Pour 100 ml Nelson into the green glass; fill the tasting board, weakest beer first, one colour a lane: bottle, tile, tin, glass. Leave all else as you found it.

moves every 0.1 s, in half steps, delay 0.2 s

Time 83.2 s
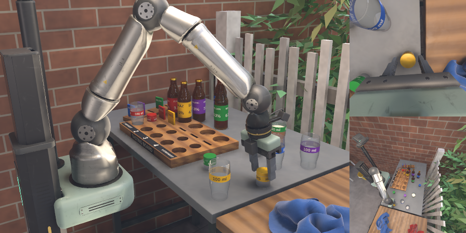C518 R557625479515598508549500413058e481510497

hold
R500502500
hold
R500502500500500500495
hold
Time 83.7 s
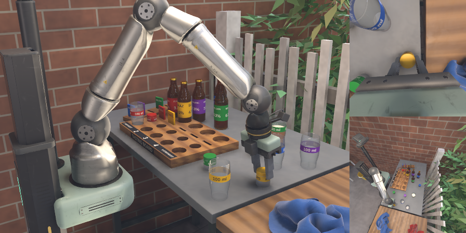C518 R557625479515598508549500413040e481510497

hold
R499490504
R494476510
R479466532
R463460556
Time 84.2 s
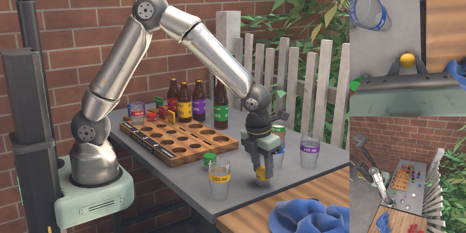C518 R557623479515598508549500413040e481510497

R450458573
R444460581
R443466585
R442470587
R441476589
